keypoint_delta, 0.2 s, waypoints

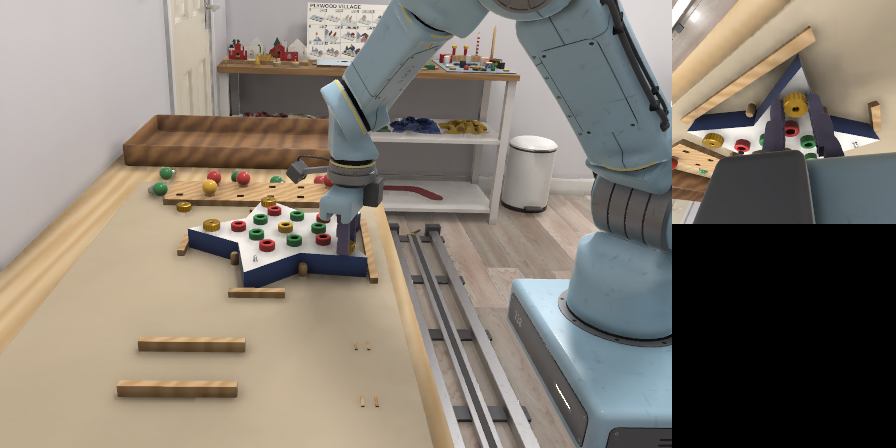R 31 360 814, 0 100 0, -31 0 -95, 23. Base. Camera 1181, 1 38 92, 100 -3 0

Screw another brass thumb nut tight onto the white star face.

R504500498499500473499500526 B500500500
